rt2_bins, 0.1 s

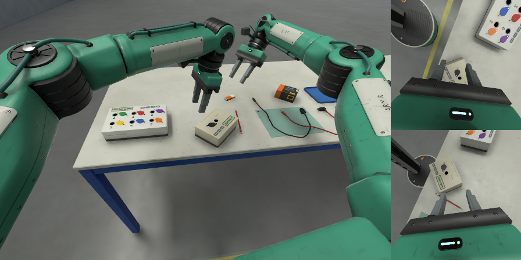R 734 -361 1046, -24 57 -79, 92 38 0, 50. L 589 -154 1050, -2 22 -97, 99 11 0, 50. Camera 136 -24 1389, 69 -18 -70, -25 -97 0

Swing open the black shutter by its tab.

1 128 128 128 128 128 128 140 128 128 128 128 128 128 138
